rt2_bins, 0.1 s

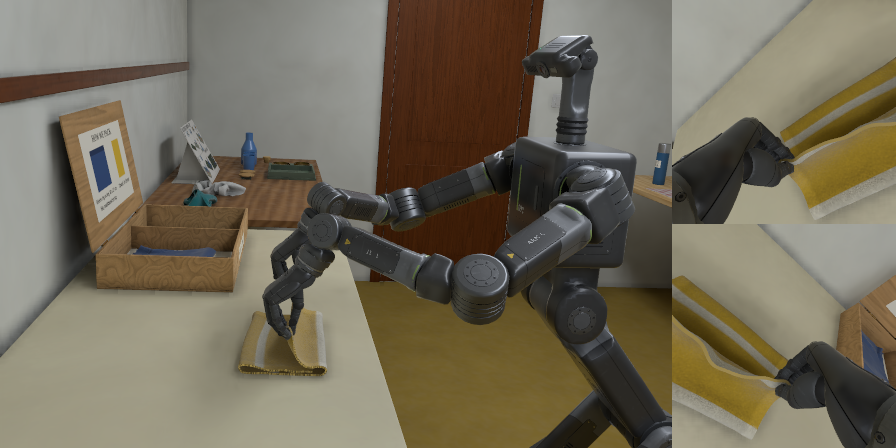R 600 -67 912, -15 0 -99, 99 0 -15, 0, tips 13 42 124, 22 53 126, 3 50 126, -13 47 122, -28 49 109. L 608 187 912, -15 -1 -99, -99 0 15, 0, tips 14 -40 125, 22 -51 126, 3 -47 126, -13 -47 122, -27 -49 109. Base. Camera 622 1458 1447, -8 -97 -24, -100 7 5

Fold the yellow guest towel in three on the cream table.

0 133 128 124 128 133 128 255 128 128 128 128 128 128 128 128 128 128 128 128 128 128 128 133 128 124 128 133 128 255 128 128 128 128 128 128 128 128 128 128 128 128 128 128 128 128 128 128
